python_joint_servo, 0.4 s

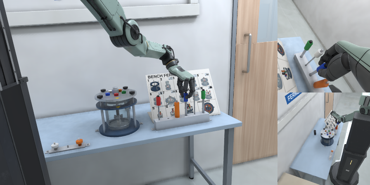R joints -45 40 40 -36 -91 107, 601 339 169, 0 0 -100, 50 -86 0, 11, tips 20 40 149, 32 69 150, 8 71 150, -13 49 72. Torso joints 824. Base. Camera 195 -532 439, 17 96 -24, 98 -19 -8
arm.servo_j([-0.778, 0.703, 0.696, -0.623, -1.582, 1.873])
arm.gripper.move(0.011)
arm.move_thumb(0.020, 0.040, 0.149)
arm.move_index(0.032, 0.069, 0.150)
arm.move_middle(0.008, 0.071, 0.150)
arm.move_ring(-0.013, 0.049, 0.072)
torso.move(0.824)
base.move(0.000, 0.000, 0.000)

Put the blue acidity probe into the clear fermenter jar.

arm.servo_j([-0.778, 0.700, 0.706, -0.623, -1.588, 1.868])
arm.gripper.move(0.000)
arm.move_thumb(0.022, 0.061, 0.142)
arm.move_index(0.029, 0.058, 0.146)
arm.move_middle(0.008, 0.063, 0.146)
arm.move_ring(-0.013, 0.051, 0.068)
